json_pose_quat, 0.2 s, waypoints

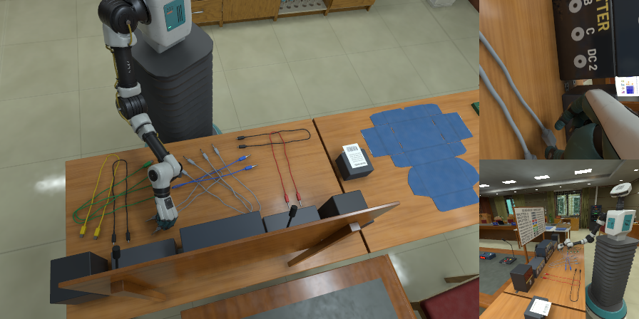R 506 -479 25, 1 -60 -80, 100 1 0, 14, tips 15 26 124, 15 67 126, 6 44 75, -10 40 66, -22 39 60. Base. Camera 872 -543 1231, -27 37 -89, 69 72 8
{"arm": {"position": [0.506, -0.479, 0.025], "rotation": [0.223, 0.667, 0.675, -0.221], "gripper": 0.014, "thumb": [0.015, 0.026, 0.124], "index": [0.015, 0.067, 0.126], "middle": [0.006, 0.044, 0.075], "ring": [-0.010, 0.040, 0.066], "little": [-0.022, 0.039, 0.060]}, "base": [0.000, 0.000, 0.000]}

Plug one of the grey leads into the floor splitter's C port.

{"arm": {"position": [0.506, -0.478, 0.011], "rotation": [0.225, 0.668, 0.674, -0.223], "thumb": [0.015, 0.027, 0.125], "middle": [0.006, 0.043, 0.075], "little": [-0.021, 0.039, 0.060]}}
